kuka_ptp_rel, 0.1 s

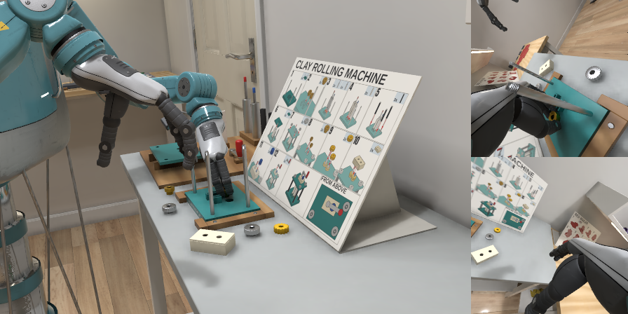R joints 27 38 -24 130 26 -98 40, 439 -228 211, 0 0 -100, 100 0 0, 96, tips 15 -12 123, 21 106 124, 4 106 125. L joints 21 26 -34 97 45 -60 -44, 454 126 33, 21 8 -97, -34 94 0, 15, tips 15 -31 125, 24 -62 125, 6 -60 125. Torso joints 381. Base. Camera 679 -814 393, -20 94 -29, 98 18 -8

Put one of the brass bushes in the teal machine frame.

L: GRIP(12.9)
L: SET_thumb({thumb_x 0.0, thumb_y 8.0, thumb_z 2.0})
L: SET_index({index_x 0.0, index_y -3.0, index_z 1.0})
L: SET_middle({middle_x 0.0, middle_y -5.0, middle_z 2.0})
